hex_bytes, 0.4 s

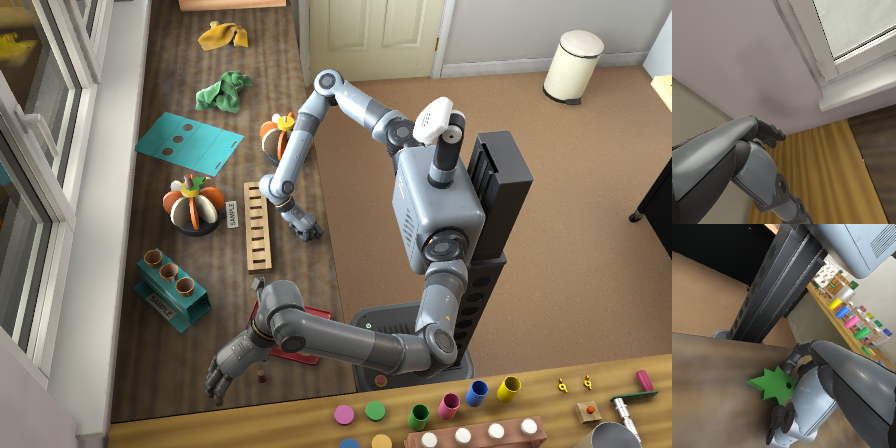R -59 1542 1168, 1 100 -2, 84 -2 -54, 27, tips 17 16 108, 27 76 109, 6 44 74, -13 40 67. L -167 1116 495, 0 100 0, 83 0 56, 96, tips 17 13 122, 29 -106 123, 6 -107 125, -18 -107 121. Base. Camera 1541, 2 78 62, 100 -3 0

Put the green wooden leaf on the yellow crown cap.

800800800800800800E6280B84F7F27FA7B17EA8008007E58008007ED800800800800800800000800800800800800800800800800800800800800800800
